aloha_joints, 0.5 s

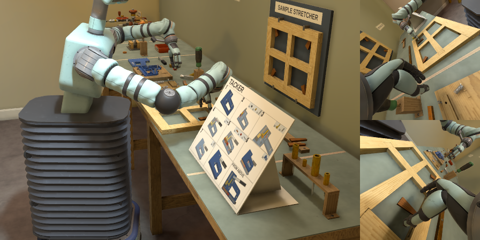R joints 73 38 -45 82 129 -100 -31, 530 -59 48, 0 1 -100, -36 93 1, 52, tips 13 -4 104, 13 84 105, 5 36 63. L joints 3 82 21 121 131 -83 -8, 408 339 123, 0 0 -100, -50 87 -1, 13, tips 13 -26 105, 18 -52 105, 4 -52 105. Torso joints 154. Base. Camera 374 -1782 693, 3 93 -37, 100 -3 0
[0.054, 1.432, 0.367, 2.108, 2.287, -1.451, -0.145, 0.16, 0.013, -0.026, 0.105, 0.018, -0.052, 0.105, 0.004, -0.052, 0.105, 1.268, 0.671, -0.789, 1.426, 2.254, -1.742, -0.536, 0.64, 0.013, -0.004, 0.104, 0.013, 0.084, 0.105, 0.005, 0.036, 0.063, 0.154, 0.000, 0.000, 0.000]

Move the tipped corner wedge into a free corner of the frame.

[0.054, 1.432, 0.367, 2.108, 2.287, -1.451, -0.145, 0.16, 0.012, -0.026, 0.104, 0.018, -0.052, 0.105, 0.004, -0.052, 0.105, 1.260, 0.646, -0.796, 1.387, 2.245, -1.751, -0.580, 0.25, 0.014, 0.018, 0.091, 0.014, 0.061, 0.091, 0.005, 0.037, 0.063, 0.154, 0.000, 0.000, 0.000]
